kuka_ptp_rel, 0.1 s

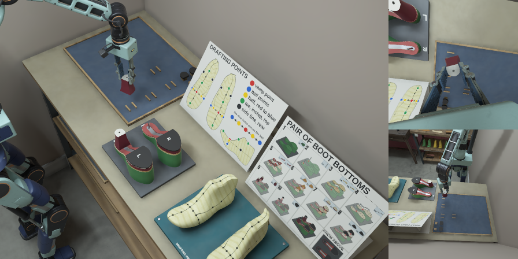R joints 3 34 -18 90 12 58 -47, 544 -144 168, 0 1 -100, -39 92 1, 35. Torso joints 412. Base. Camera 8 -1260 1323, 39 50 -77, 79 -61 1

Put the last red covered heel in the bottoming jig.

PTP_REL {A1 1.71, A2 -0.12, A3 0.80, A4 -0.08, A5 -0.60, A6 -0.35, A7 -4.67}
GRIP(22.4)
